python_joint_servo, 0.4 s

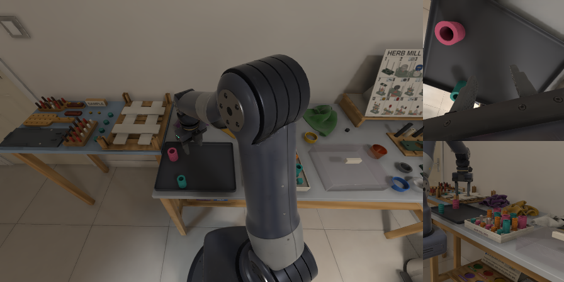R joints -30 33 86 -1 61 -11, 452 226 912, 0 -1 -100, 66 -75 1, 56. Torso joints 451. Base. Head 0 50. Camera 18 154 1472, 64 0 -77, 0 -100 0
arm.servo_j([-0.526, 0.582, 1.502, -0.009, 1.062, -0.195])
arm.gripper.move(0.056)
torso.move(0.451)
base.move(0.000, 0.000, 0.000)
head.move(-0.001, 0.877)

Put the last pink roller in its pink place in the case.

arm.servo_j([-0.655, 0.745, 1.271, -0.003, 1.127, -0.070])
